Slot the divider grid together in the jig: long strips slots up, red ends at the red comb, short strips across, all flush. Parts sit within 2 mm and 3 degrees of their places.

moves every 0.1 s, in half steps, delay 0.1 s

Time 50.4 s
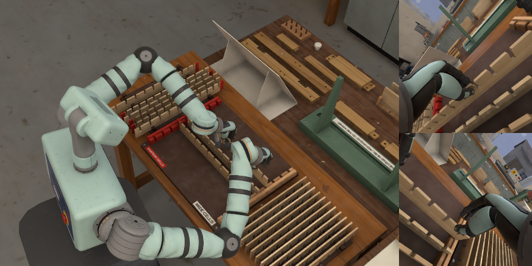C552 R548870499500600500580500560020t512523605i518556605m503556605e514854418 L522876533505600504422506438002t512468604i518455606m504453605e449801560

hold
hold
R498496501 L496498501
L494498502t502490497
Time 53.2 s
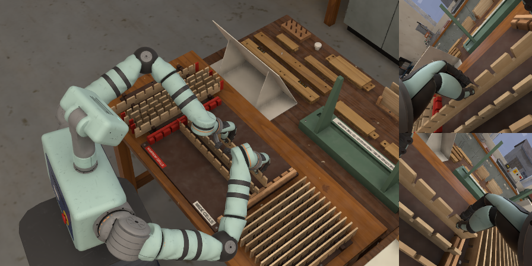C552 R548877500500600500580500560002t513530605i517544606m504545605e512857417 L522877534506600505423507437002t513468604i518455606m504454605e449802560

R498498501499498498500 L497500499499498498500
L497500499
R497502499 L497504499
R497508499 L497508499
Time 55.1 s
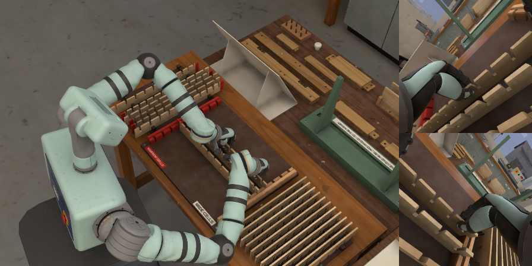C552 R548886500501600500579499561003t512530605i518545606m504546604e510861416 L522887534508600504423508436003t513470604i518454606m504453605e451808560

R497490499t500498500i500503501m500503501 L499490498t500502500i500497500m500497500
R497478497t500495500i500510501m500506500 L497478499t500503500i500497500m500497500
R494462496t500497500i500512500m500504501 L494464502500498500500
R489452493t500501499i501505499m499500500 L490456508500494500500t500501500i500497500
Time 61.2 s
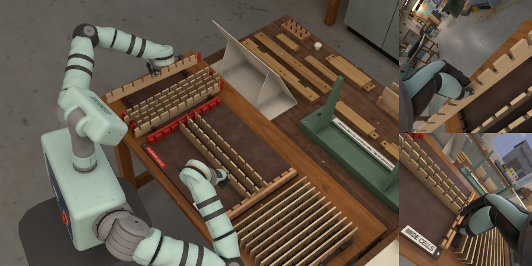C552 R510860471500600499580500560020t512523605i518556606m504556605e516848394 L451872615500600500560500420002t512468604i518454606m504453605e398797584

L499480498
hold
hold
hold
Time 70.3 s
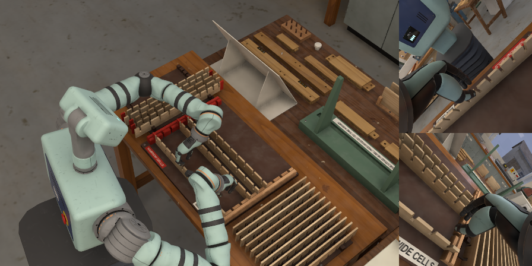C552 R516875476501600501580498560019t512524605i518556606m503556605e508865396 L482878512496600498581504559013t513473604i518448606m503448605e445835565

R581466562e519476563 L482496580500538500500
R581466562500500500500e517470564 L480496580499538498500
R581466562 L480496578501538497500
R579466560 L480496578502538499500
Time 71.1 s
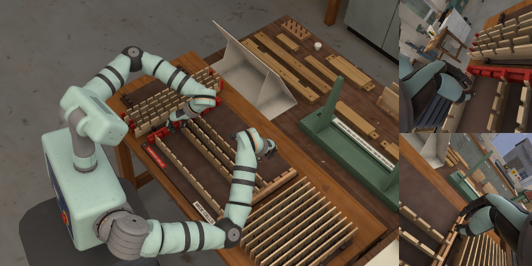C552 R553861504499600499580501560020t512524605i518556606m503556605e515848423 L474877549497600499600503502013t513473604i518448606m503448605e436813574

R511492509 L481496578502538499500
L481496578501540497500
L480496578501540497500e471484514
L480496580502538499500
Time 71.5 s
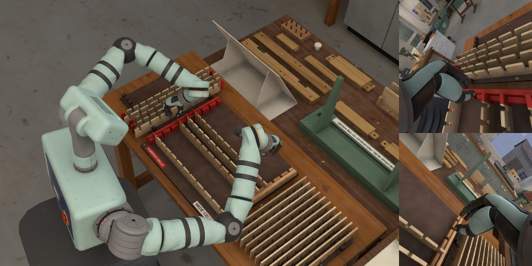C552 R555860506500600500580500560020t512524605i518556606m503556605e515845426 L471876567499600499596501473013t513473604i518448606m503448605e430806576

L482498580502538499500
L482496580502538499500
L480496578502540499500
L481496578501540497500
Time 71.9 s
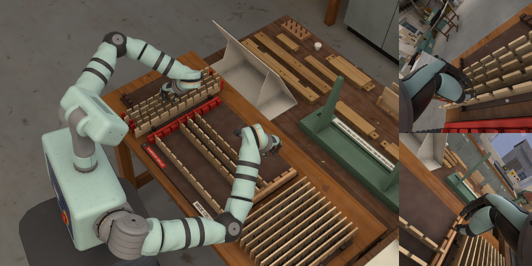C552 R555860506500600500580500560020t512524605i518556606m503556605e515846426 L467876585499600499585501447013t513473604i518448606m503448605e422802580

L481496578501538497500
L481498576501536497500
L485508564502532499500
L488518548502524499500
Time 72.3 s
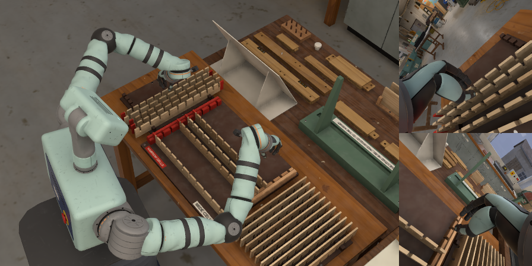C552 R555860506500600500580500560020t512524605i518556606m503556605e515846426 L463877602500600499567499426013t513473604i518448606m503448605e413800582

L494520527502514499500
L497518511501506497500
L499510503
hold
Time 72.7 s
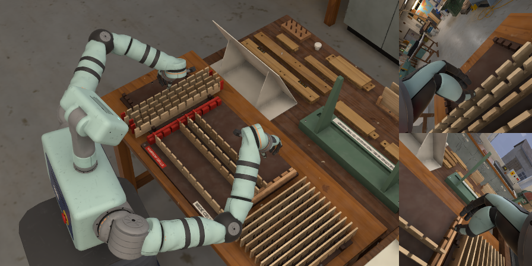C552 R555860506500600500580500560020t512524605i518556606m503556605e515846426 L462881607500600499560499420013t513473604i518448606m503448605e410803584

hold
L499496496
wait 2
R501496496 L501496496
hold
L501494496
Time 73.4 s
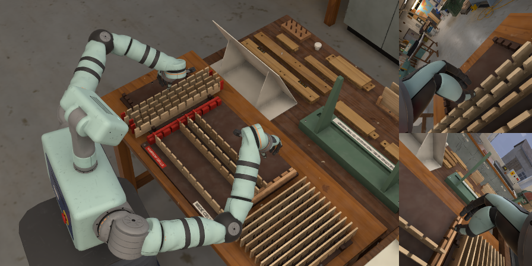C552 R555860506500600500580500560020t512524605i518556606m503556605e515846426 L462882607500600500560499420013t513473604i518448606m503448605e410803584

R499498496
hold
hold
L497510497501502502500
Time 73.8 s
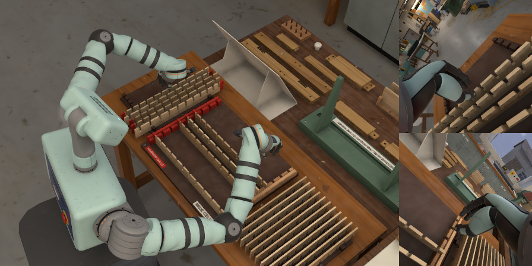C552 R556860505500600500580500560020t512524605i518556606m503556605e515846426 L462881607500600500560499420013t513473604i518448606m503448605e410803584

L497524497
L497526499
L497520499t500498500i500504499m500502500
L499512496t500496500i500506499m500504500
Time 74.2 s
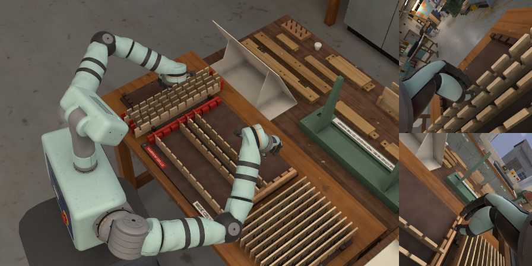C552 R556860505500600500580500560020t512524605i518556606m503556605e515846426 L462887607499600500560500420013t513473604i518448606m503448605e411805584

L499504496i500505500m500504500
L499500496t500496500i500504500m500505500
Lt500497500i500504500m500505500
Lt500501500i500501500m500505500
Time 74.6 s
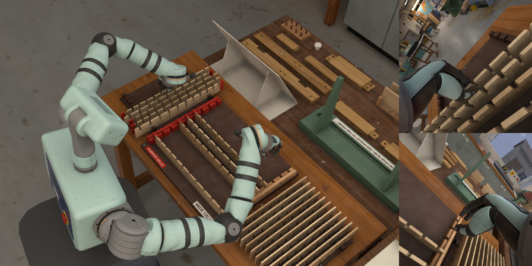C552 R556860505500600500580500560020t512524605i518556606m503556605e515846426 L462888607500600500560500420004t513470604i518453605m503453605e412807584

Lt500498499i500502499m500500499
Lt501493498i500504498m500500499
L499496498t501488496i499506497m500501498
L499484498m500503499
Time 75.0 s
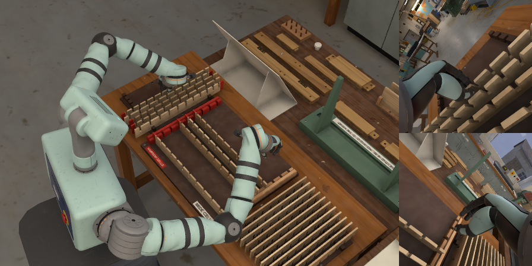C552 R556860505500600500580500560020t512524605i518556606m503556605e515846426 L462888607500600500560500420003t513470604i518455605m503454605e412807584

L499470496
L497450497t501491497i500507498
L497434499
L499428498
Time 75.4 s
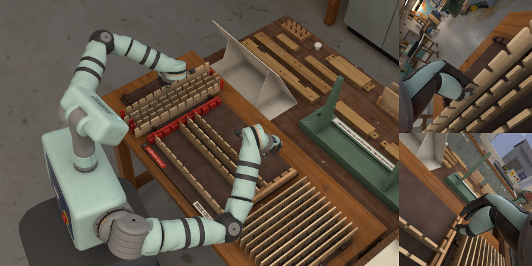C552 R556860506500600500580500560020t512524605i518556606m503556605e515846426 L462883607500600500560500420002t513468604i517454605m503454605e410803584

L499430496
L499444496
L499462498
L499480498
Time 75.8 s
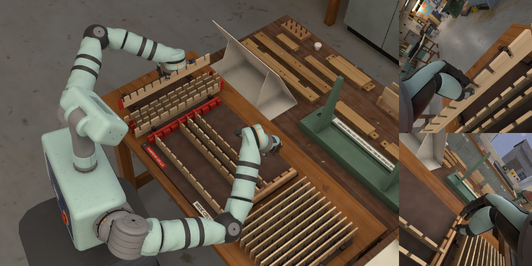C552 R556860505500600500580500560020t512524605i518556606m503556605e515846426 L462869607500600500559500420002t513469604i518455605m503454605e407797583

hold
hold
L508494487502506499500
R496494495 L522492476502514499500
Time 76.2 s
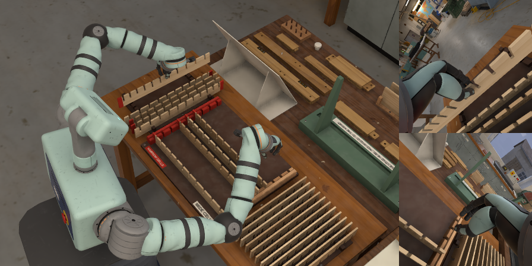C552 R556860506500600500580500560020t512524605i518556606m503556605e515846426 L462867607500600500559500419002t513469604i518455605m503454605e406796582

L536492463503524501500
L547490451503530501500
L553488444500534500500
R499496498500498500500 L555488444500536500500
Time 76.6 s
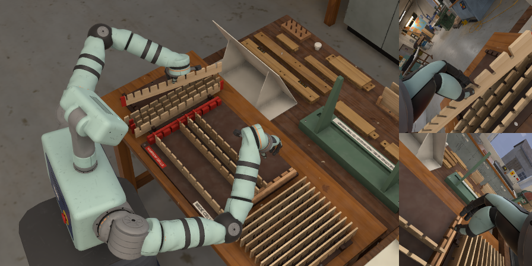C552 R555860505500600500580500560020t512524605i518556606m503556605e515846426 L471866598499600502543502410002t513469604i518455605m503454605e411795581

L555490444502536499500
L555490444501536497500
L556488446499536498500
L553488444502536499500
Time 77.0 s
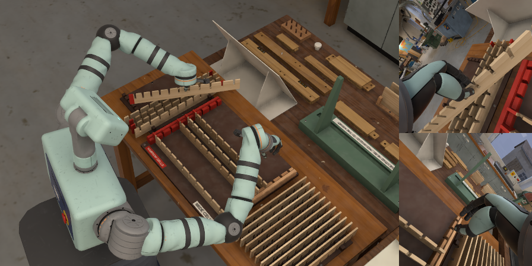C552 R556860505500600500580500560020t512524605i518556606m503556605e516846426 L482865588500600502520502402002t513469604i518455605m503454605e418793578

L555488444502536499500m501504498
L555490444500536500500
L553494444500536500500
L553498443501536497500
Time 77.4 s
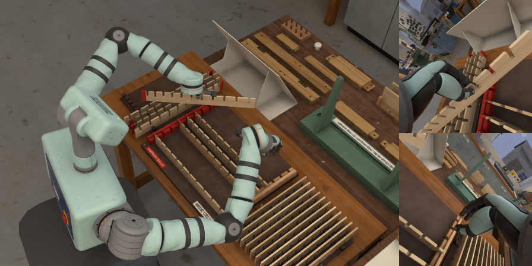C552 R556860505500600500580500560020t512524605i518556606m503556605e516846426 L496863575500600503489503401002t513469604i518455605m504454605e426793575

L551500443501536497500
L551502443502536499500
L551502443502536499500
L551502443499536498500
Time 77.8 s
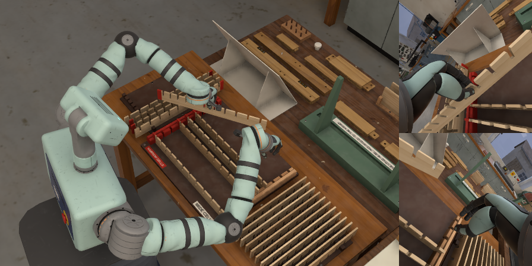C552 R556860505500600500580500560020t512524605i518556606m503556605e516846426 L508864562501600505462505408002t513469604i518455605m504454605e434794570

L550504441499536498500
L551504443501536497500
R497498497 L551502443501536497500
R497500497 L551504443502536499500e532530481
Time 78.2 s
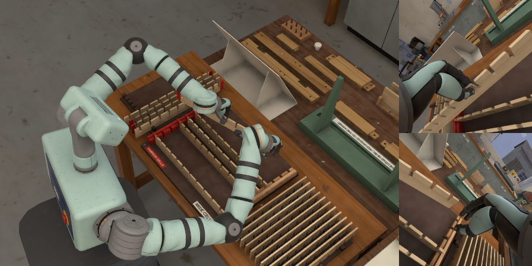C552 R556860505500600500580500560020t512524605i518556606m503556605e516846426 L520865550503600505438505422002t513469604i518455605m504454605e442796566

R497510499 L545510451500532500500e528528482
R497520499 L537516460499526498500e524526484
R497528499 L521528474499516498500
R497532499 L509538489499508498500
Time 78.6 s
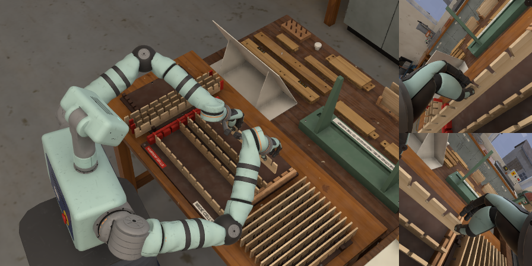C552 R556864505500600500580500561020t512524605i518556606m503556605e515847426 L529869540504600504422505437002t513469604i518455605m504454605e448801561

R497526499 L501534497
R497516499 L497522499
L496510501
R497500499
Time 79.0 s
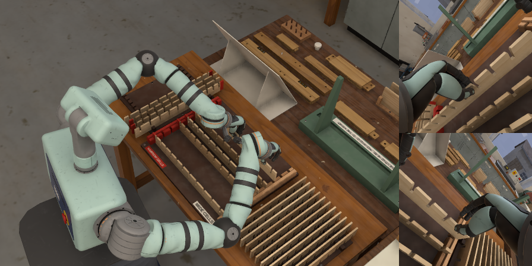C552 R556869505500600500580500560020t512524605i518556606m503556605e514850425 L530876539504600504421506439002t513469604i518455605m504454605e450806560

L497496499
hold
hold
hold
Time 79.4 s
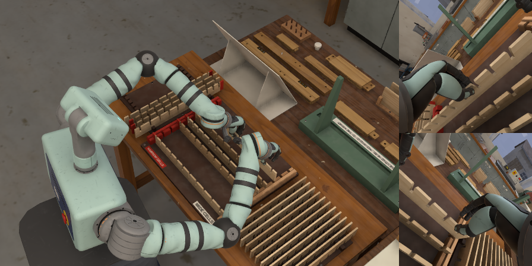C552 R556870505500600500580500560020t512524605i518556606m503556605e514851425 L530876539504600504421506439002t513469604i518455605m504454605e450806560

R496496499 L498496501
L496496501
hold
hold
R497496499
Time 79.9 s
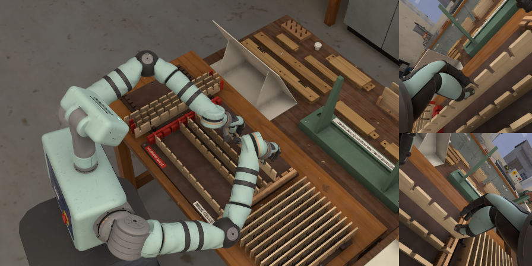C552 R555869505500600500580500561020t512524605i518556606m503556605e514851425 L530876539504600504421506439002t513469604i518455605m504454605e450806561

hold
R497500499 L497498499
R498510501503502501500 L498500501
R498522501 L498502501
R497532499 L498502501501500497500
R497528499t500506500i499494500m500495500 L497500499
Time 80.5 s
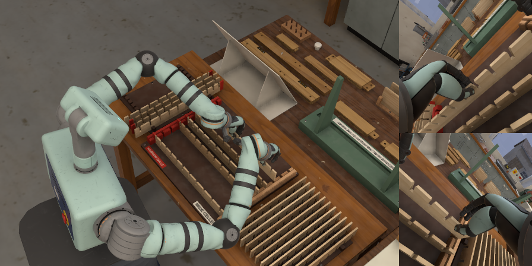C552 R555872505500600501580500560020t512524605i518556606m503556605e513852424 L530877539504600504421506439002t513469604i518455605m504454605e450807561

R497516499
R497504499i500493500m500494500
Rt500505500i500493500m500494500 Lt502491497
Rt500505500i500493500m500494500
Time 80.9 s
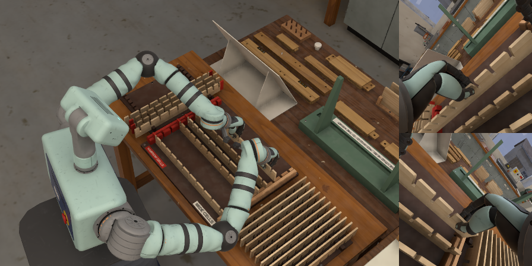C552 R556877505500600501580500560009t513529605i518550606m503551606e512854424 L530877539505600504421507439002t513469604i518455605m504454605e450807561

Rt500505500i500494499m500494500
Rt500502500i500496499
Rt501506498i500495498m501499499
Rt501511496i499493497m501499498
